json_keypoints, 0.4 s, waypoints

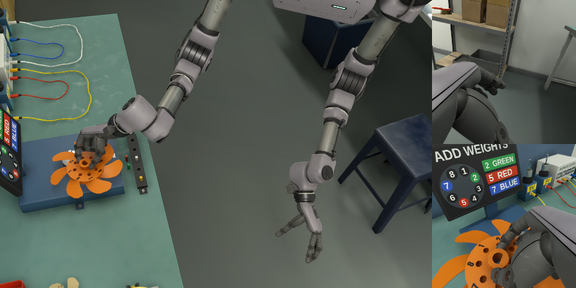R 539 -506 953, 57 -13 -81, -36 -93 -10, 12, tips 14 27 124, 22 65 125, 5 45 63, -12 43 55, -28 40 51. L 511 122 750, 63 -32 -71, -49 -87 -4, 96, tips 15 12 123, 26 -105 124, 5 -106 125, -16 -106 122, -40 -102 103. Base. Camera 1168 -57 1978, -61 -9 -78, -25 96 8
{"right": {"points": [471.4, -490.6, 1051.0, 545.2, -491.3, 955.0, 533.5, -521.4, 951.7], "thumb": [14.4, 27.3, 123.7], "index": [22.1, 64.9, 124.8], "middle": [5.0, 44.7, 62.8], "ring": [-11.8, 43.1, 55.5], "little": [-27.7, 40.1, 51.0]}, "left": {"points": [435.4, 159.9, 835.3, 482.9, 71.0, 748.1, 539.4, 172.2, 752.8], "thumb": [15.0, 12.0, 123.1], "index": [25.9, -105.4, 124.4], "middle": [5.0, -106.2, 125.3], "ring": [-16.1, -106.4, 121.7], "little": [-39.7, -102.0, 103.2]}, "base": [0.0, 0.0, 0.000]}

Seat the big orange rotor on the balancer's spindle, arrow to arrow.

{"right": {"points": [453.1, -510.8, 1056.1, 518.8, -538.8, 959.2, 506.1, -554.5, 957.2], "thumb": [21.9, 59.3, 110.7], "index": [19.1, 34.8, 110.7], "middle": [5.0, 44.8, 62.7], "ring": [-11.6, 42.2, 56.3], "little": [-27.3, 39.3, 50.9]}, "left": {"points": [435.9, 159.8, 835.5, 483.4, 70.9, 748.3, 539.8, 172.2, 753.0]}, "base": [0.2, 0.1, 0.000]}
